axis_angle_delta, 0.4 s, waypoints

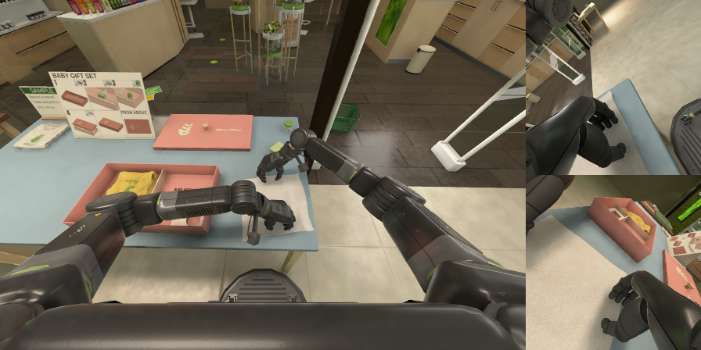R 500 -34 23, 0 0 -100, -10 100 0, 35, tips 15 21 124, 21 72 125, 4 72 125, -12 72 122, -28 75 109. L 296 -55 21, -1 0 -100, -10 100 1, 35, tips 15 -22 124, 21 -72 126, 4 -72 125, -12 -73 121, -28 -75 109. Base. Head 0 52. Camera 75 0 616, 60 0 -80, 0 -100 0

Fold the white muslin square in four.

right position: 0.0 0.0 -0.8; gripper: 3.5; thumb: 0.1 0.0 0.0; index: 0.0 0.0 0.0; middle: 0.0 0.0 0.0; ring: 0.0 0.0 0.0; little: 0.0 0.0 0.0
left position: 0.0 0.0 -0.8; rotation: 0.73 -0.68 -0.06 0.7; gripper: 3.5; thumb: 0.0 0.0 0.0; index: 0.0 0.0 0.0; middle: 0.0 0.0 0.0; ring: 0.0 0.0 0.0; little: 0.0 0.0 0.0
